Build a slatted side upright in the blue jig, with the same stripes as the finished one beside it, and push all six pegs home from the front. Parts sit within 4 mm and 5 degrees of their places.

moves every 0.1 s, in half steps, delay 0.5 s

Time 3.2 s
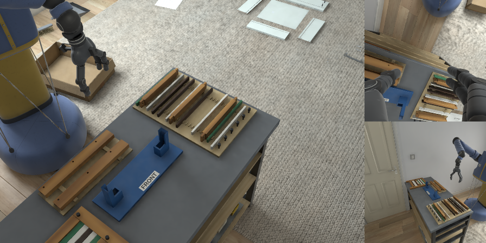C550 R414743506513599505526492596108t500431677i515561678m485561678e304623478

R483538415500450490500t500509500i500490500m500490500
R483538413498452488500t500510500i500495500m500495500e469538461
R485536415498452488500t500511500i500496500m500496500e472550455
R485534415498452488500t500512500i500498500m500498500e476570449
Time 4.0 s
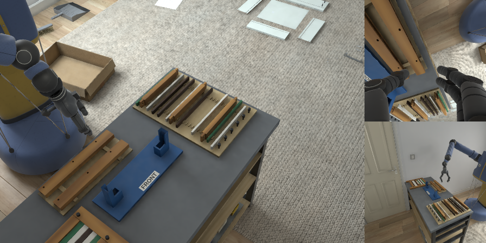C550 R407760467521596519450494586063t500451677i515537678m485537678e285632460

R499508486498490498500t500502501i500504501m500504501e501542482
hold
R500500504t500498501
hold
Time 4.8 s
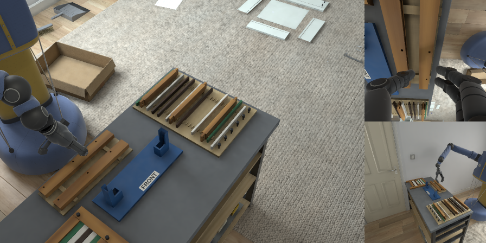C550 R403769447521594527420500561048t500464677i515534678m485534678e280647450

hold
hold
R500500504
hold
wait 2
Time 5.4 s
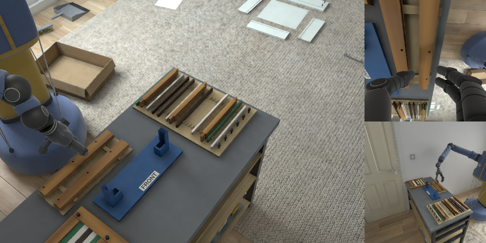C550 R403769447521594527421500561049t500463677i515535678m485535678e281646450

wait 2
R500518502
R500536500
R502546500
R502548500
R500544502
R500536502
R500530502
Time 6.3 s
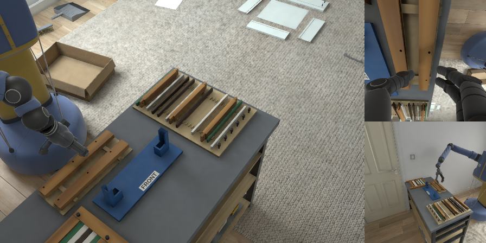C550 R403772447520594527421500561049t500463677i515535678m485535678e281647449

R500524502t500504500i500496500m500496500
R500514502t500505500i500495500m500495500
R500506504t500505500i500495500m500495500
Rt500505500i500495500m500495500
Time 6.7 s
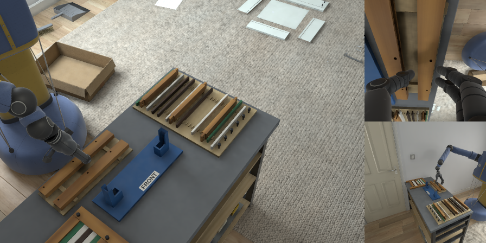C550 R403781447520594527421500561049t500463677i515535678m485535678e283654448

R502502504t500505500i500495500m500495500
Rt500501500i500495500m500495500
Rt500504499i500497499m500497499
Rt500514496i500490497m500490497
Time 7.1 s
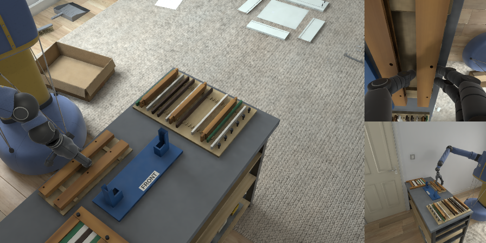C550 R403786446520594527421500561042t500467677i515532678m485532678e283657447

Rt500523492i500484495m500484495
R500500504t500525490i500482494m500483494
R500488504t500525491i500481494m500481494
R500472504
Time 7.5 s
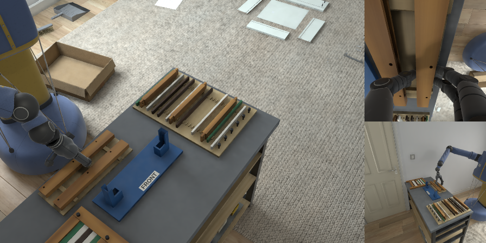C550 R403786446521594527421500561037t500469677i515529678m485528678e284657447

R502454502t500524491i500480494
R504442502496498500500e500480508
R512434506488492500500e511462520
R522430509478484497500
R528432511472480497500
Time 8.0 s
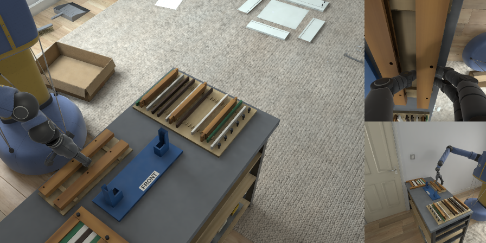C550 R403784447521594527421500561034t500472676i515528678m485528678e283657447

R528436513472480497500e521476523
R528436511470478497500e517482519
R526438509470478497500e519470527
R530434513470480497500e521460535
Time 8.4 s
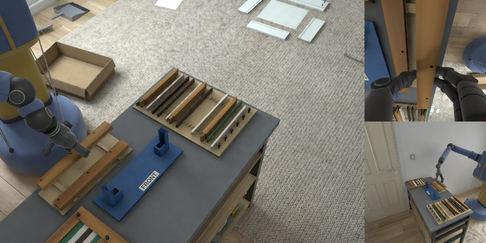C550 R405771447521595522418505557034t500472676i515528678m485528678e283648450

R528436513470480497500e519460537
R528438511472480495500e515464535
R528438511470480495500e511470530
R528436511470478495500e506488512
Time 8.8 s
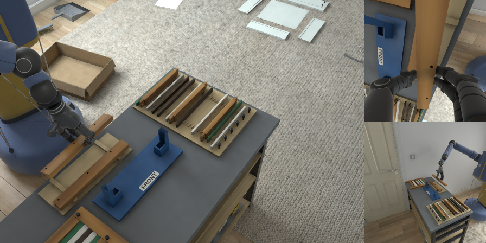C550 R411757448521598504410518540034t500472676i515528678m485528678e287635458

R528438511470478497500e502496504
R528442511470480497500e506490512
R532446513470480495500e507482522
R536452513472480495500
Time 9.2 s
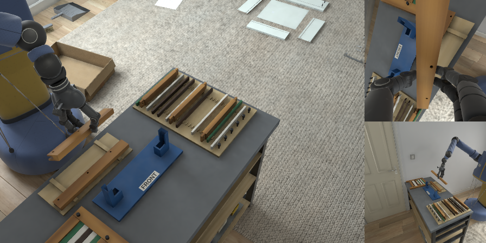C550 R417743449525596486406528521034t500472676i515528678m485528678e291622470

R538458513472480495500
R540468511470480495500
R544476514470480495500
R549484516470478497500
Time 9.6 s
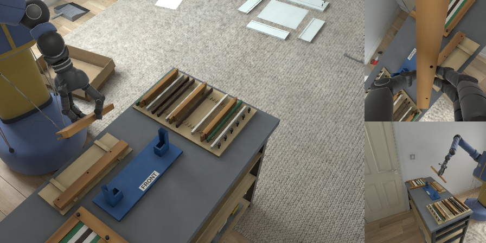C550 R423729451532590469405533498034t500472676i515528678m485528678e293614478

R551490516470478495500e524526491
R555498516470478495500e523550465
R556506514470480495500e524566451
R560510514470480495500e529558465
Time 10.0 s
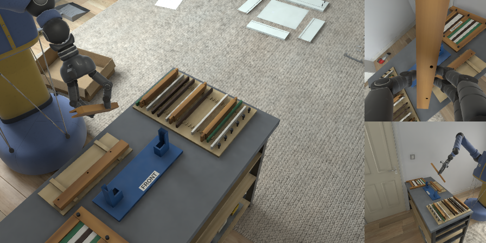C550 R432720452540580456409533476034t500472676i515528678m485528678e297607487

R561510516470478495500e532540487
R561508518470478493500e530542487
R559510516472478493500e523558467
R558512512472478495500e522566457
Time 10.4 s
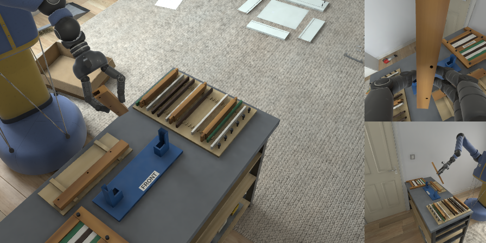C550 R444719455550568447415527454034t500472676i515528678m485528678e304609491

R558510512472480495500e520570453
R554508514472480495500e517562461
R548508514476482495500e511556464
R536506511482486495500e505552462
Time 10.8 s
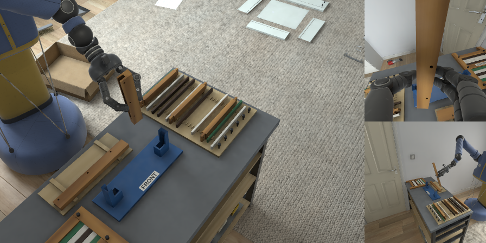C550 R458720457562554442425517436034t500472676i515528678m485528678e313616492

R524504507488492496500e499544464
hold
R502500506
R500500504500498500500
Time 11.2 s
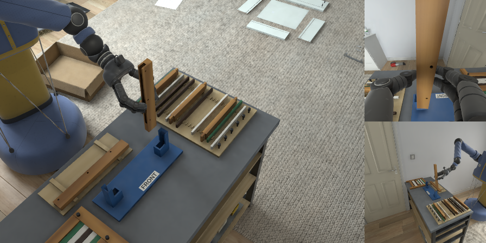C550 R471722459571540443436504423034t500472676i515528678m485528678e319626489

hold
hold
R502500506
hold
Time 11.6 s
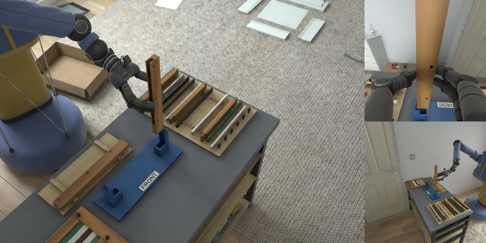C550 R475723460575534443440499420034t500472676i515528678m485528678e321632486

hold
hold
hold
hold
